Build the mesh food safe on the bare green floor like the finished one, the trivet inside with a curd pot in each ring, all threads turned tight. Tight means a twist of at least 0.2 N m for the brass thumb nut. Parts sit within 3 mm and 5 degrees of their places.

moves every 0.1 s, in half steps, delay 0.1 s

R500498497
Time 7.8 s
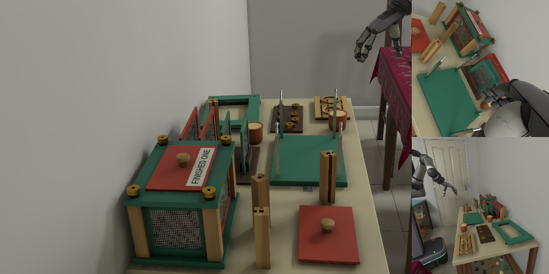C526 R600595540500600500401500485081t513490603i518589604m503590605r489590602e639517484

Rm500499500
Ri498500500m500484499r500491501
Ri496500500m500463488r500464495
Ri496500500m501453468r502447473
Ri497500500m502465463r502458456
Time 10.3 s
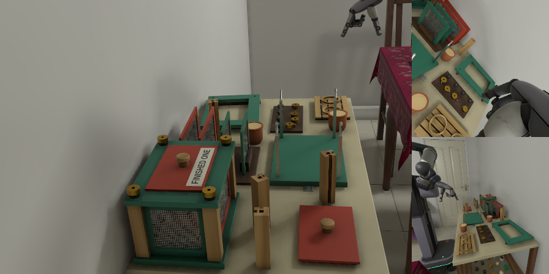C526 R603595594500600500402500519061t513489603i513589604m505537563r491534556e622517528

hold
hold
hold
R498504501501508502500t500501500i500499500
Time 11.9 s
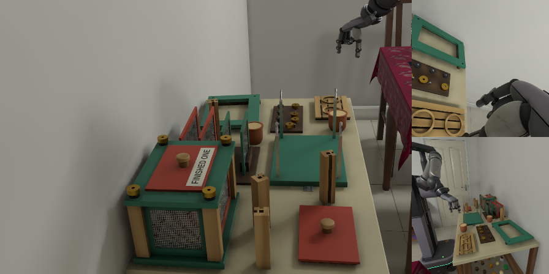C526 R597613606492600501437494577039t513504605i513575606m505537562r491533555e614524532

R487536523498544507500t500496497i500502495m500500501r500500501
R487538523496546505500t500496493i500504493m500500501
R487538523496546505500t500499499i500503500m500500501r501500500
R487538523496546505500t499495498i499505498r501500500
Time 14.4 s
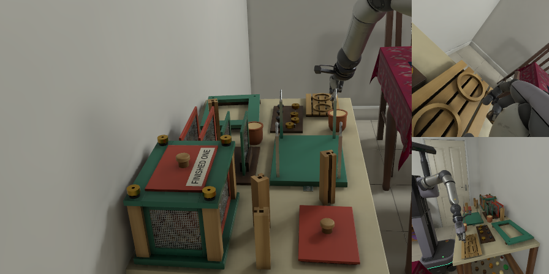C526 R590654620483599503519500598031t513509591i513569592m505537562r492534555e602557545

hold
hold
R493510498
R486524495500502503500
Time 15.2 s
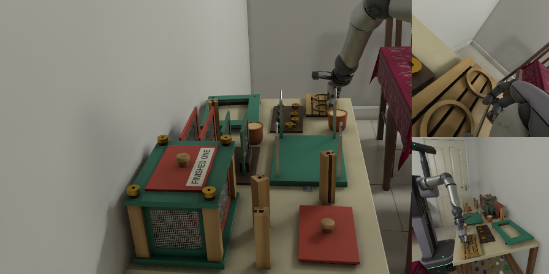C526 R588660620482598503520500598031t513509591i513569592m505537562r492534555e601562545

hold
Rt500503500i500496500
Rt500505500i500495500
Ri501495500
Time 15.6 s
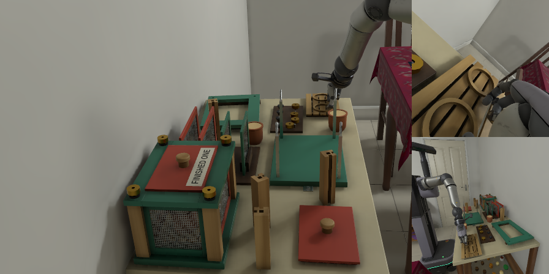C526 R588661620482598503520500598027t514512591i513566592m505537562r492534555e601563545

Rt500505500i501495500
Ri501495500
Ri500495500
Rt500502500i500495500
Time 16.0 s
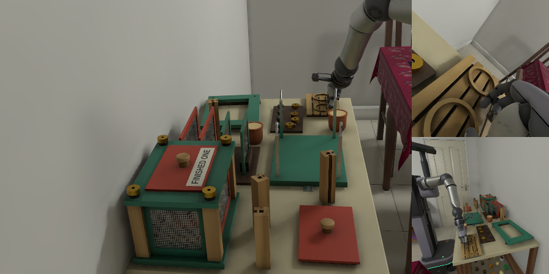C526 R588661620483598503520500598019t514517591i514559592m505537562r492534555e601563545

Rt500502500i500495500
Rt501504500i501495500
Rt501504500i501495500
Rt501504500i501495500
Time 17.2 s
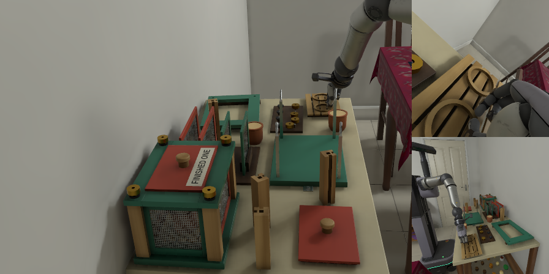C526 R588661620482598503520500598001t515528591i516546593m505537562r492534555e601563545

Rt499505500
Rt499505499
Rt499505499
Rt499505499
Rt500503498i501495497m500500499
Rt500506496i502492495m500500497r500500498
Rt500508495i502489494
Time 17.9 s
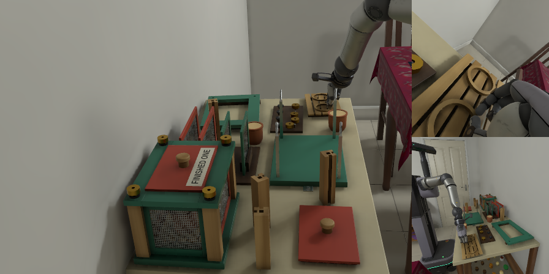C526 R588660620482598503520500598000t515531592i515548593m505537562r492534555e601563545

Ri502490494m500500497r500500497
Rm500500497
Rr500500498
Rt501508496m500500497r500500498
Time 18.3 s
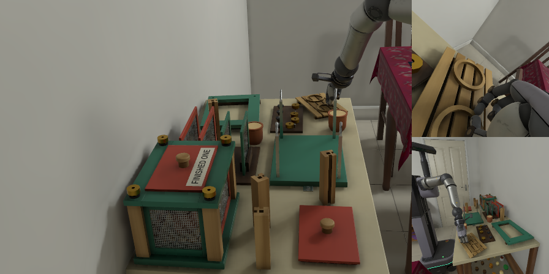C526 R588661620483598503520500598000t515532590i518545592m505537558r492534552e601563545

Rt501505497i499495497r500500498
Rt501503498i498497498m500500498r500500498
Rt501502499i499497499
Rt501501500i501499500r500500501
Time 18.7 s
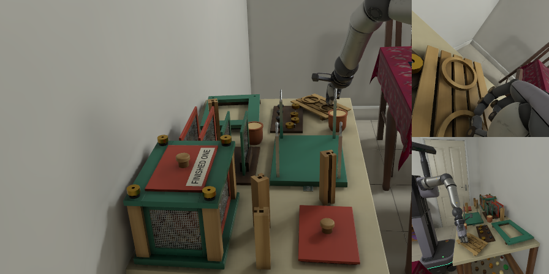C526 R588661620482598503520500598000t514532590i516545592m505537555r492534550e601563545

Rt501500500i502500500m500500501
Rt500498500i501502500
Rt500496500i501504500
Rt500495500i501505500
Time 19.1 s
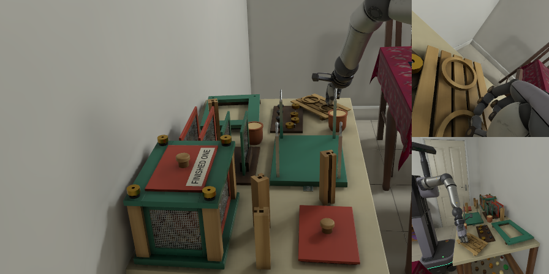C526 R588661620482598503520500598000t515531590i518545592m505537556r492534551e601563545

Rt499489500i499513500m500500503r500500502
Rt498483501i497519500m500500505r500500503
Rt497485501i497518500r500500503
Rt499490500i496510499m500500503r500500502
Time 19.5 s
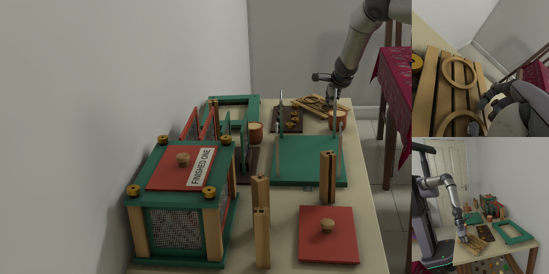C526 R588661620482598503520500598020t513516591i517562592m505537560r492534553e601563545

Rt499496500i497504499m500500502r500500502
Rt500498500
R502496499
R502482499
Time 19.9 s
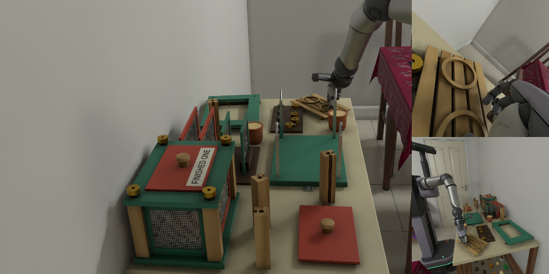C526 R588661620483598503520500598030t512510591i513569591m505537562r492534555e601563545

R502468499
R500458497
R500458497
R500470497
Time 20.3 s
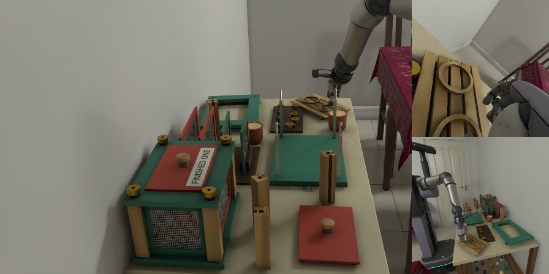C526 R588657620482598503520500598031t512510591i513569591m505537562r492534556e602559545

hold
hold
hold
R497498500500490500500
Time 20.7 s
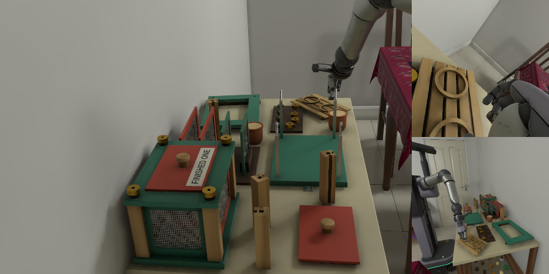C526 R588653620483598503520500598031t512510591i513569591m505537562r492534556e603556545

R493498501502480499500
R490498503502468499500e500510503
R485500504500460497500e498516504
R482500503499456498500e503516508
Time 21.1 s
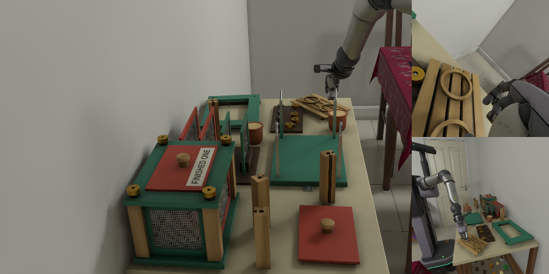C526 R587653620483599502507500600031t512510591i513569591m505537562r492534556e603557545

R482500503499454498500e509514511
R482500503500452500500
R482500503500452500500
R484500505500454503500
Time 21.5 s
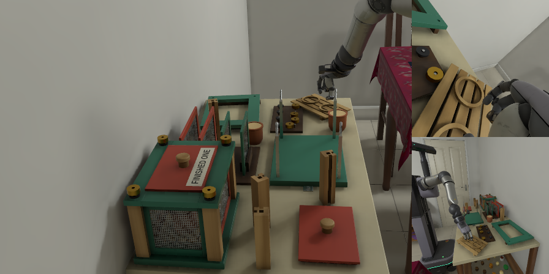C526 R583654621484599496475500597031t512510591i513569591m505537562r492534556e604560547

R485500504500458503500
R490500503500468503500
R493498501500478500500
hold
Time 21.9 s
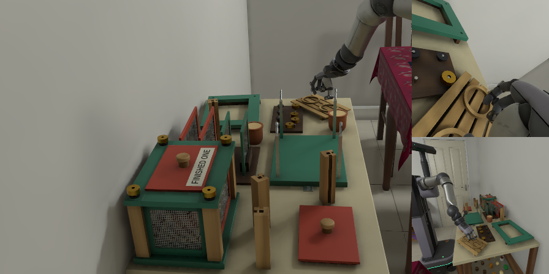C526 R581654622485598492456500590031t512510591i513569591m505537562r492534556e607563550

hold
hold
R500514500501500502500
R500528500
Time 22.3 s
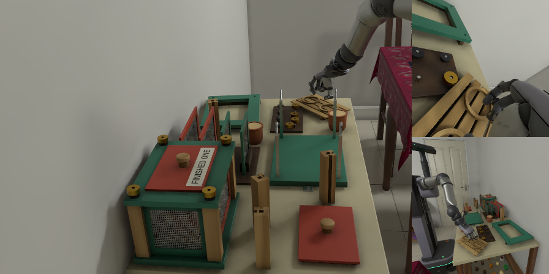C526 R581655622485599492454500589031t512510591i513569591m505537562r492534556e607563550

R500536500
R502532499
R502520499
hold
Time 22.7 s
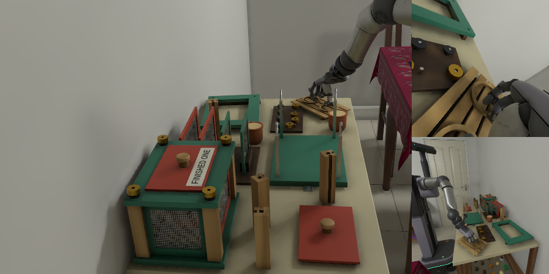C526 R581660623484598492454500589031t512510591i513569591m505537562r492534556e608568551

hold
Rt500502499i500496500
Rt501504499i500495500
Ri501495500
Rt501505500i501495500
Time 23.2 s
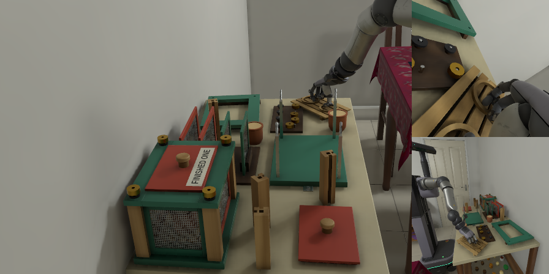C526 R581661623484598492454500589026t513512590i513565591m505537562r492534556e608569551

Ri501495500
Rt500500501i500499500
Rt500502499i500497499m500500499r500500499
Rt500503499i500496499m500500498r500500498
Rt500504499i500495499m500500497r500500497
Ri501495499
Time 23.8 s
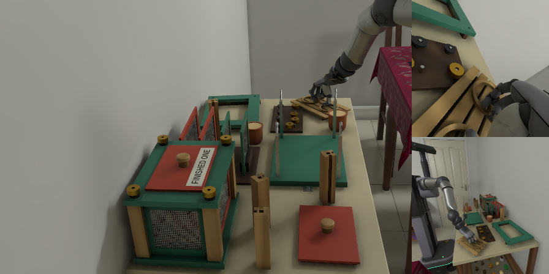C526 R581661623484598492454500589023t513514591i514563591m505537561r492534555e608569551

Rm500500498r500500498
Rm500500498r500501498
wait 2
R502498499
R503498498500498500500
R504496499
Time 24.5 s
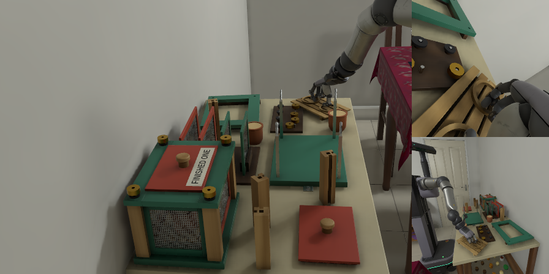C526 R581661623484598492454500589023t513514591i514563591m505537558r492535551e608569551

R506494501
R506490501
R506484501
R504464499t500506498i501493498m500500499r500500499
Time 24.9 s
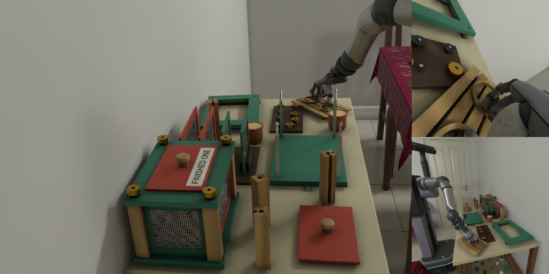C526 R581660623485598492453500588023t513514591i514563592m505537558r492535551e608568551

R502440499
R500406497t500507498i501492498m500500498r500501498
R499382496
R502368496t500508498i501490497m500500498r500501498
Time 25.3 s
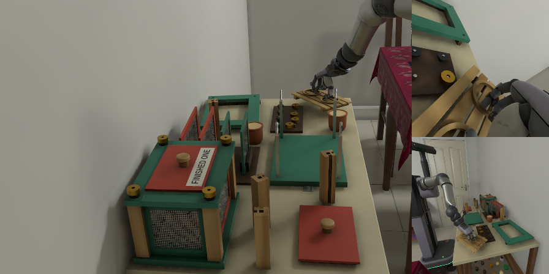C526 R582651623484598492453500588022t513515591i514563592m505537556r492535550e608561550

R501362494
R502364486500502500500
R497370470500504500500m500501498r500500499
R491396436500508500500
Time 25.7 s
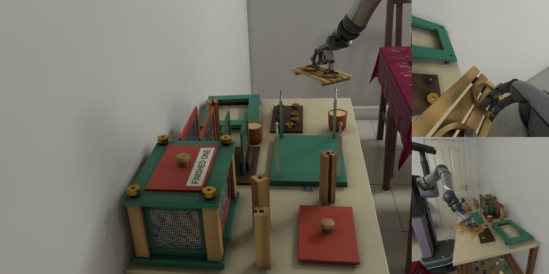C526 R581626622484598492454500589022t513515591i513563592m505537554r491536548e605543541

R487424404503510500500
R484456378503512500500
R484480368503514500500
R480494363502514499500
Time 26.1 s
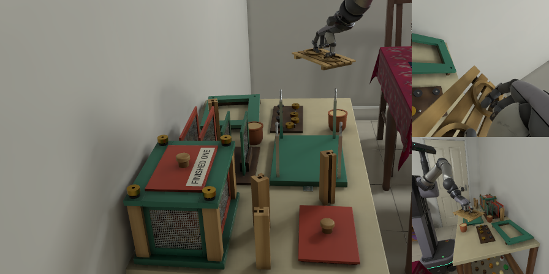C526 R579613606483598495459498591023t513515591i513563592m505538553r492536547e602529523

R478500363502514499500
R472500362502514499500
R468500363502514499500
R461500368502514499500
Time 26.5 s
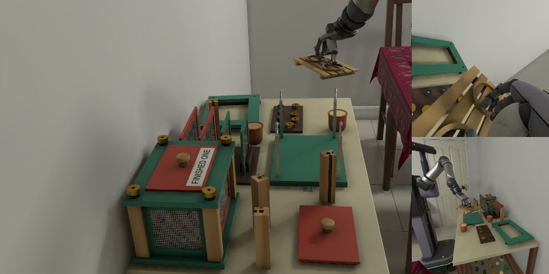C526 R575613586483598497467497594023t513515591i513563592m505538553r492536547e599525508

R455500370502514499500e521476406
R451500374502514499500e532472424
R446500375501516502500
R443504374501516502500
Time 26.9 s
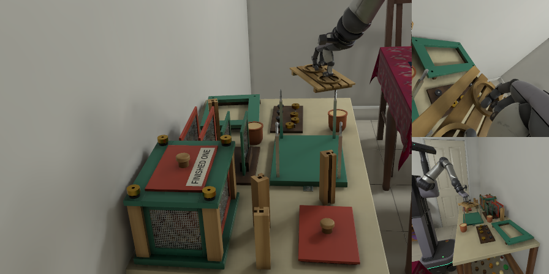C526 R567613563483599500475496597023t513515591i513563592m505538553r492536547e600522489

R443514377501518502500e526480485
R448544394500522500500e496502505
R458574416498528501500e465528520
R472606448496534501500e437560516
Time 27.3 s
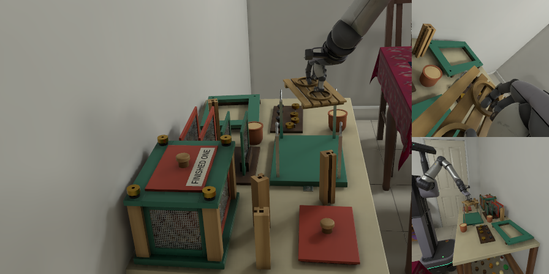C526 R556618541483599503488495599023t513515591i513563592m505538553r492536547e602520485

R486622473494536502500e425582510
R496624488494534502500
R502614496494530502500
R502588499496524501500
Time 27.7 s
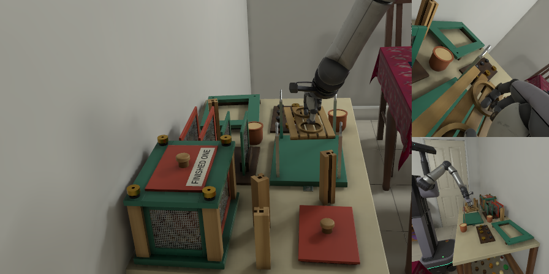C526 R553636536483598504507497600023t513515591i513563592m505538553r492536547e593531486

R502560499496518501500
R502530499
hold
hold
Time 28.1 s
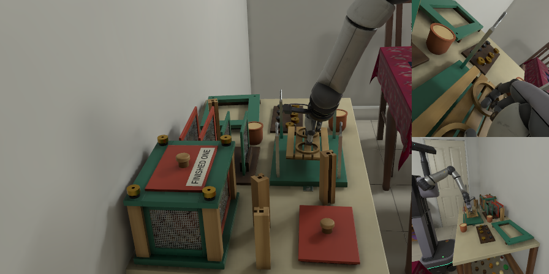C526 R553649536483599503519500598023t513515591i513563592m505538553r492536547e586541488

R502498499
hold
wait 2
R501510502501498502500
R502520506
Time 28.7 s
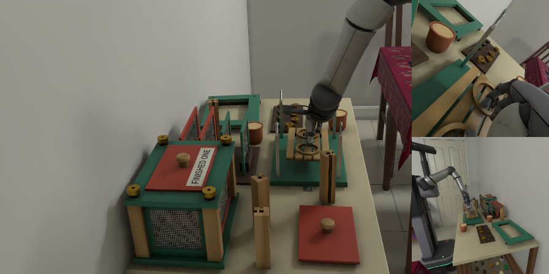C526 R553649536483598503519500598023t513515591i513563592m505538553r492536547e586542488

R502528506
R501528502
R502526499
R502522499
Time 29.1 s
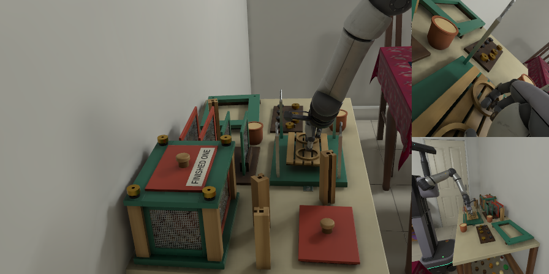C526 R554654537483598503518500598023t513515591i513563592m505538553r492536547e585546487

hold
R502504499
hold
hold
Rt500504499i501495499
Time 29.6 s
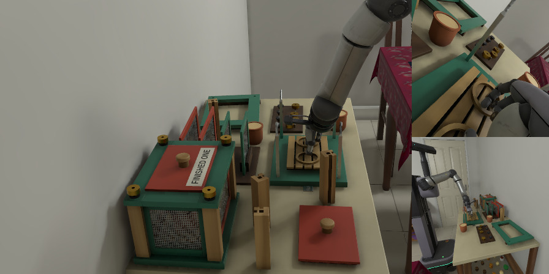C526 R554656537482598504518500598023t513515591i513562592m505538553r492536547e584549486

Rt499500500i500499500
Rt500498500i500502500
Rt498497500i499503500
Rt499496500i499505500
Rt500496500i500505500m500499502r500499502
Rt500498500m500499506r500499504
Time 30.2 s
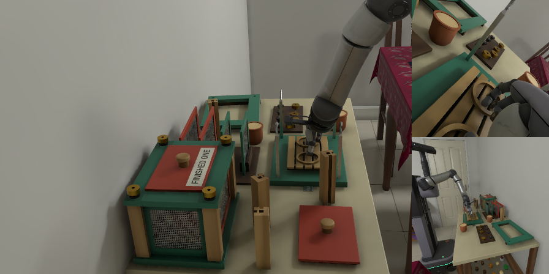C526 R554657537482598503518500598028t512511591i513566592m505538553r492536547e584549486

Rt501499500m500498506r500498505
R502490499m500500506r500499505
R502474499m500500504r500499504e509474511
R502458499r500500503
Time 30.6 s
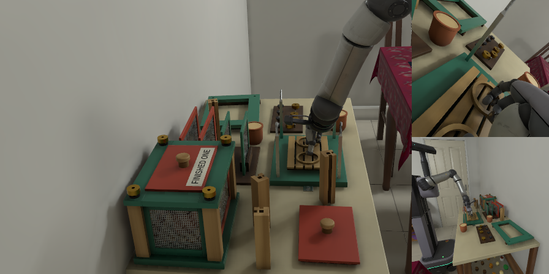C526 R554656537482598503518500598030t513510591i513569592m505536560r492534553e584549486

R499450498
R502456499m500500501
hold
hold
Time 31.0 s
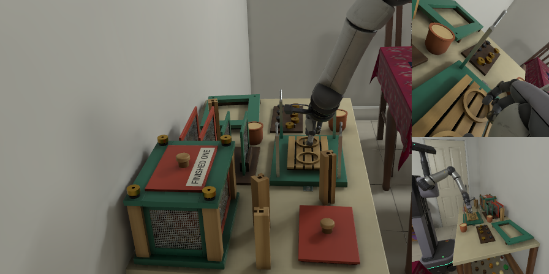C526 R554648537482598503518500598030t513510591i513569592m505536562r492534555e586542488

hold
R499498498
hold
Ri500501501
Rt501497506i500505507m499501510
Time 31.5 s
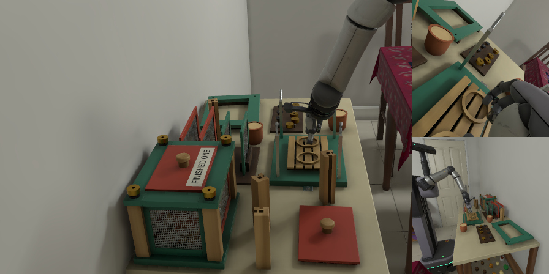C526 R554648537482598503518500598030t513510591i513569592m505536562r492534555e587541488

Rt502490511i502513512m499508527
Rt500484511i503514510m499532539
Rt500484506i506513505m501550531
Rt500490502i505506501m501539515
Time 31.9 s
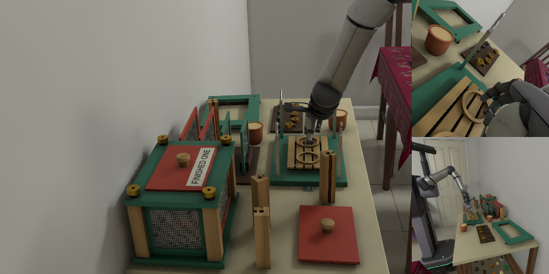C526 R553648537482598503518500598051t514500602i515582603m504545591r492534555e587541488

Rt499497500i503503500m501524502
Rt499499500m500510499
hold
hold
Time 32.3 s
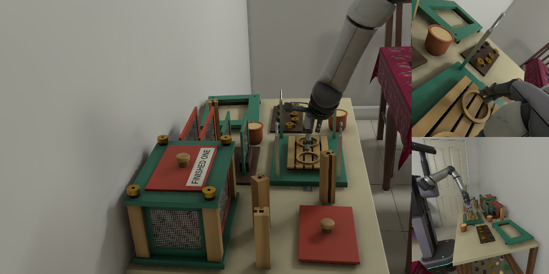C526 R553648537482598503518500598081t513490603i519589604m505588605r492534555e587541488

hold
R502476499t499504501i501495501m500496500
R502448499t500503501m500498500
R502414499t500510503i500493502m500493501r500500498
